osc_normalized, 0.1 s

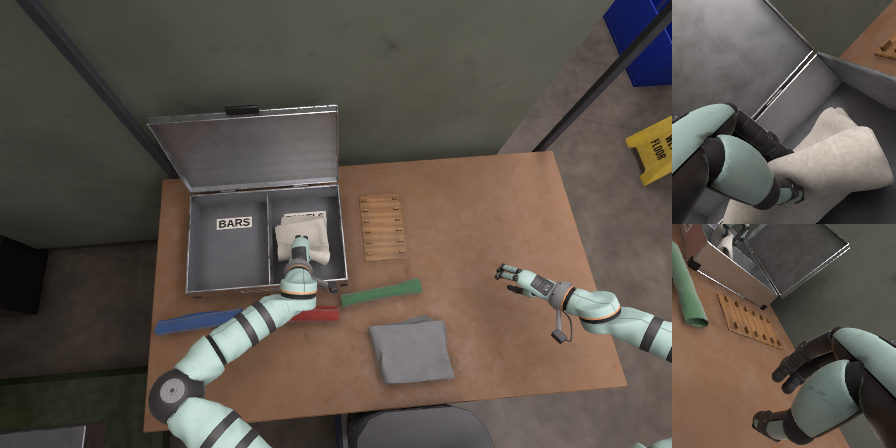R 456 -240 962, 24 24 -94, 67 66 34, 28, tips 13 19 104, 18 60 105, 3 59 105. L 584 248 931, 26 1 -96, -96 -3 -26, 4, tips 6 -27 105, 18 -40 105, 3 -45 106. Base. Camera 296 191 1891, 34 -3 -94, -8 -100 0

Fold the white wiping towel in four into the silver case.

[0.000, 0.000, 0.000, 0.000, 0.000, 0.000, 0.30, 0.000, 0.000, 0.000, 0.000, 0.000, 0.000, 0.000, 0.000, 0.000, -0.014, -0.002, -0.033, 0.000, -0.003, -0.005, 1.00, 0.000, 0.000, 0.000, 0.000, 0.000, 0.000, 0.000, 0.000, 0.000, 0.000, 0.000, 0.000]
